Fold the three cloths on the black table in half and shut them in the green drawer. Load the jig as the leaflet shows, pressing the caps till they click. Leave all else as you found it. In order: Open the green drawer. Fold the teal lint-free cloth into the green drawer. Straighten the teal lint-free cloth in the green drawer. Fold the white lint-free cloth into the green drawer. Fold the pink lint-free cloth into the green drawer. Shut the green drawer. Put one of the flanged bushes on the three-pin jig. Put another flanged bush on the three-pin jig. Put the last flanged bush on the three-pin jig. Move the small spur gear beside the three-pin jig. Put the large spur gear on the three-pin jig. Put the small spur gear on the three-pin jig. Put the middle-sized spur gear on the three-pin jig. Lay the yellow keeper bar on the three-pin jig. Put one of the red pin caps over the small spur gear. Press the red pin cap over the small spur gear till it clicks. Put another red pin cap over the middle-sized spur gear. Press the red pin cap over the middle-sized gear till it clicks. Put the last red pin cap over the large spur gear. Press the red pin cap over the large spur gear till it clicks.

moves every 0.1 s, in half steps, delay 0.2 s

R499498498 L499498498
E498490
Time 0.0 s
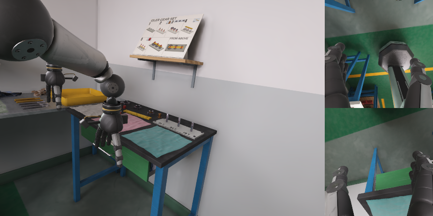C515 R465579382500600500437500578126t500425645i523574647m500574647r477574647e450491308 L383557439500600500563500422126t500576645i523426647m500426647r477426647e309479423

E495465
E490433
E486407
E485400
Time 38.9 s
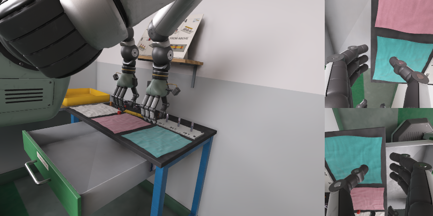C515 R502550407500600500436500423045t500468645i523531647m500531647r477531647e526441344 L467550437499600500564500577045t500532645i523469647m500469647r477470647e402446459

R549526546500504500500e512544533 L559524543500504500500
R545528541e512548536 L554528539
R540532537498502501500 L548530534497502500500
R534536532 L542534529497502500500
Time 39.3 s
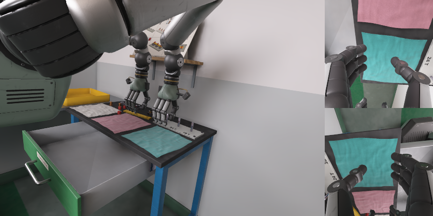C515 R514555417499600499434499425050t500466645i523533647m500533647r477533647e528449350 L480555447498600499566501576049t500534645i523467647m500468647r477467647e411451457

R526538525500504500500e504540529 L534538525500504500500
R519540518500504500500e510548523 L525540516
R514542512500502500500 L517542512499502498500
R506544505500502500500 L508546507499502498500
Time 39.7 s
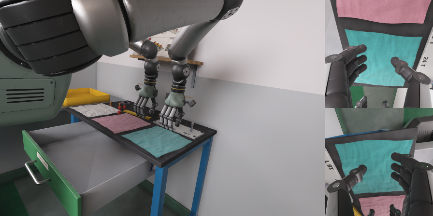C515 R521563424498600498433497426050t500466645i523533647m500533647r477533647e530458357 L489563453497600498567503574049t500534645i523467647m500468647r477467647e420458454

R501546502 L501548502
R497550500 L499550498
R497548500 L499550498
R497538500 L497540500500500500500
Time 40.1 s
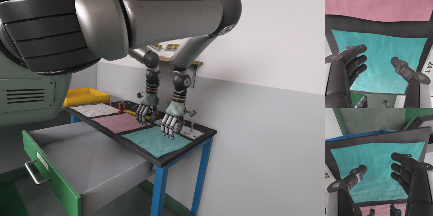C515 R523574425498600497432496427050t500466645i523533647m500533647r477533647e531466360 L491574455498600497568503573049t500534645i523467647m500468647r477467647e424465454

R499526498 L497528500
R499510498 L496512498
hold
R497498500
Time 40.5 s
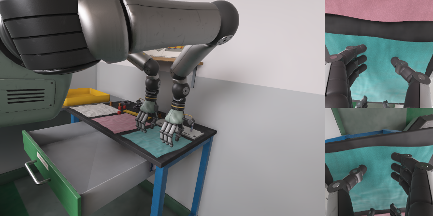C515 R523581425498600497432497427050t500466645i523533647m500533647r477533647e532471362 L491582455497600497568504573049t500534645i523467647m500468647r477467647e426471455

hold
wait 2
L499500498
R498502497 L499502498
R498504497 L497504500
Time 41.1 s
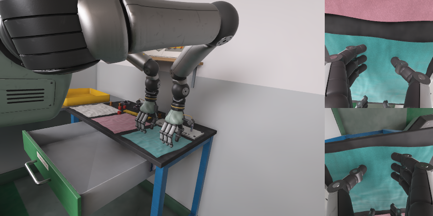C515 R523582425498600497432497427050t500466645i523533647m500533647r477533647e532471362 L490582455498600497568503573049t500534645i523467647m500468647r477467647e426472455

R499504498 L497506500
R498504501 L497506500
R497504500 L499504498
R498504497 L499504498
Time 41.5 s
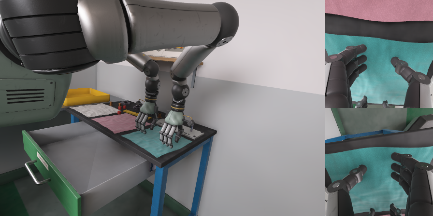C515 R523583425498600497432497427050t500466645i523533647m500533647r477533647e532472362 L491583455498600497568504573049t500534645i523467647m500468647r477467647e427472455

R498504497 L497504500
R499504498 L497502500
hold
hold
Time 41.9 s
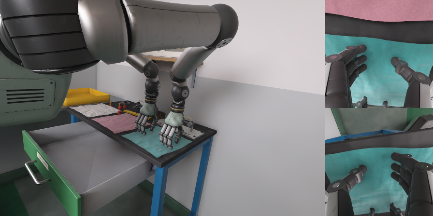C515 R523584425498600498432497427050t500466645i523533647m500533647r477533647e532473362 L490585455497600497568504573049t500534645i523467647m500468647r477467647e427473455

R497498500
hold
L499500498
R499502498 L499502498
R499504498 L497504500
R497504500 L497504500
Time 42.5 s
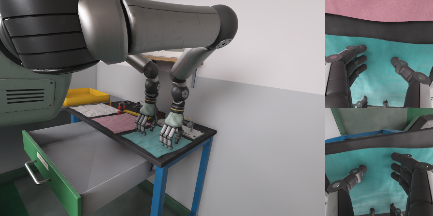C515 R523585425498600497432497427050t500466645i523533647m500533647r477533647e532473363 L491585455498600497568503573049t500534645i523467647m500468647r477467647e427474455

R496504498 L496506498
hold
R499504498
hold
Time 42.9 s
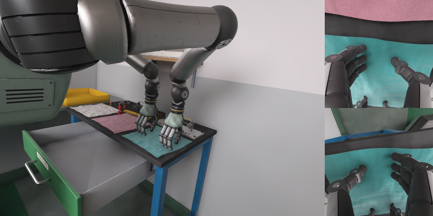C515 R523585425498600498432497427050t500466645i523533647m500533647r477533647e532474363 L491585455498600498568503573049t500534645i523467647m500468647r477467647e427474455

Lt500501501
R496506498t500499501
hold
R498504497 L497506500
hold
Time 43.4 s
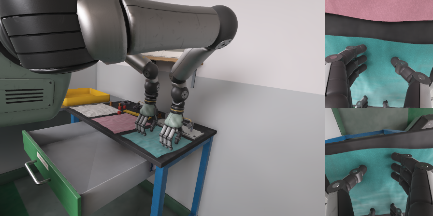C515 R523585425499600498432498427049t500466644i523533647m500533647r477533647e532474363 L491585455498600498568502573049t500534645i523467647m500468647r477467647e427474455

Lt500502501
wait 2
R497504500498500501500 L496506498498500501500t500503501
R497504500500500500500 L496506498500500500500
R496504498502500499500t500498501 L496506498502500499500
R498504497503500498500 L496504498503500498500
hold
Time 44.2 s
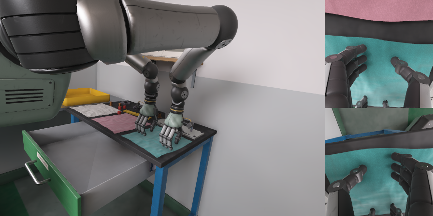C515 R523585425499600499432499427049t500466645i523533647m500533647r477533647e532474362 L491585455499600499568501573049t500534645i523467647m500468647r477467647e427474455

R497506500 L497506500m500499500
R497506500500500500500 L497506500500500500500t500501500r500499500
hold
R499504498i500501501 Li500499500m500498500
Lt500501499
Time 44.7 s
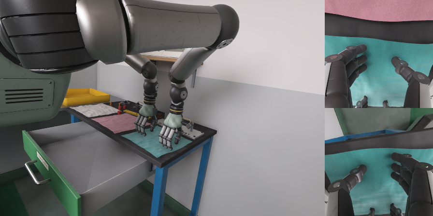C515 R523585425501600500432501427049t500465645i523532646m500532646r477532646e533474362 L490586454500600500568499573050t500535646i523468647m500468646r477468646e426474456

Rt500498500m500501501 Lr500498500
Ri500502501
Lr500498501
Rt500503499i500499500m500499500r500499500 Lm500499500r500499501
Rt500510498i500496499m500496499r500496499 L497506500500500500500t500490499i500505500m500504500r500504500
R497506500t500519495i500491498m500491498r500491498 L497506500498500501500t500479495i500510498m500510498r500510498
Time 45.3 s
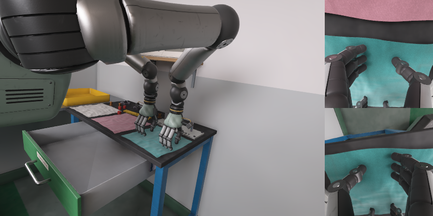C515 R523585425500600500432500427051t500464645i523533647m500533647r477533646e533473362 L491586455500600500568500573051t500536645i523467646m500467646r477467646e426474456

Rt500527491i500486497m500485497r500486497 Lt500470490i500516497m500516497r500515497
Rt500527490i500483497m500483497r500485497 Lt500472490i500517497m500516497r500516497
Rt500518493i500485497m500485497r500488498 Lt500482494i500514498m500512498r500514498
R500502500t500484506i500504502m500506502r500507502 Lt500494500
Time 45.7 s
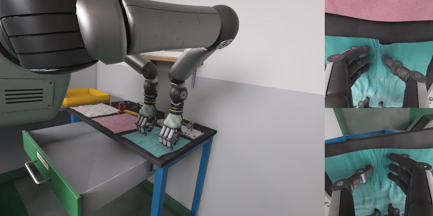C515 R522586424500600500432500427031t500479642i523528645m500528645r477525645e533474362 L490586454499600499568501573028t500521642i523474645m500475645r477473645e426474456

R499498498500500500500i500509503m500510503r500510503 L499498498500500500500t500502504i500505501m500504501r500506501
Ri500512504m500512503r500511503 Lt500502504i500503501m500503501r500505501
R496500498i500511503m500509502r500507502 Lt500500502i500503500m500504501
Ri500510503m500507502r500506502 L497500500t500497500i500504499m500504500r500506499
